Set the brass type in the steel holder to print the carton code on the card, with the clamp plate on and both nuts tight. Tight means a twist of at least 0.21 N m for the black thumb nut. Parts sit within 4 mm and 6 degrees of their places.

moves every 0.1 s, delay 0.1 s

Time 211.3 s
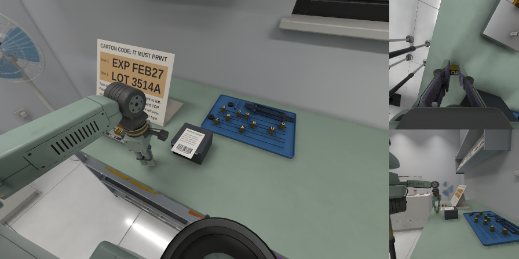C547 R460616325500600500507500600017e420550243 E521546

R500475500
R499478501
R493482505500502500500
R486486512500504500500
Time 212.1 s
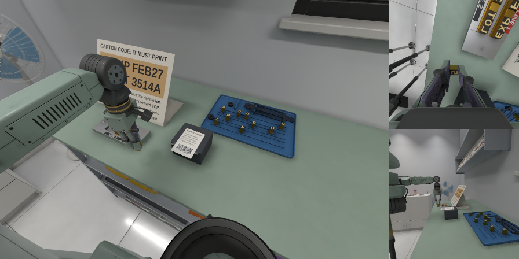C547 R447603335501600500518500598017e421548247 E521546

R448502543501513501500
R449503543501513501500
R455504538501511502500
R461504532501510502500
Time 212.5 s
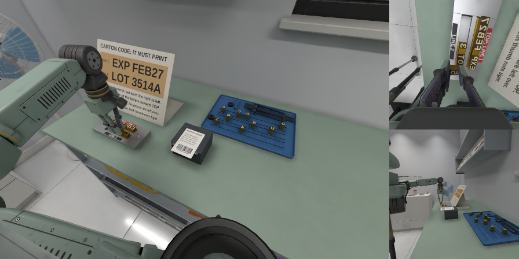C547 R427604352502600499536500593017e420554261 E521546

R471503523501507502500
R482502515501505501500
R491502508
R496501504
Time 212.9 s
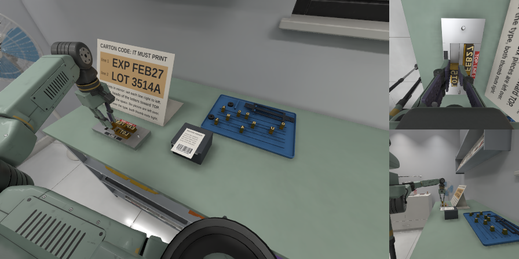C547 R416605361501600499544500590017e422557271 E521546

hold
hold
hold
R499500500
R499501500
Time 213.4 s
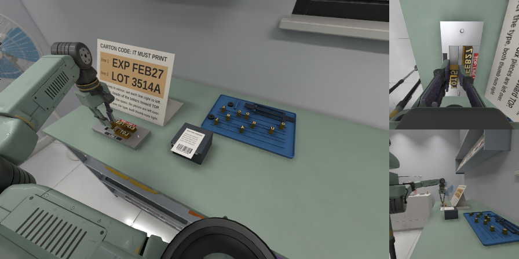C547 R415605362500600500545500589017e422557272 E521546

R499505500
R500508500
R500510500
R500509500
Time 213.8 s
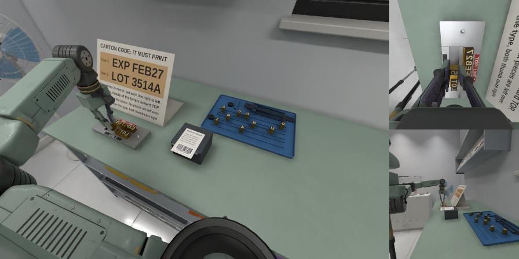C547 R415608362500600500545500590017e422558272 E521546

R500508500
R500506500
R500504499
R500503499
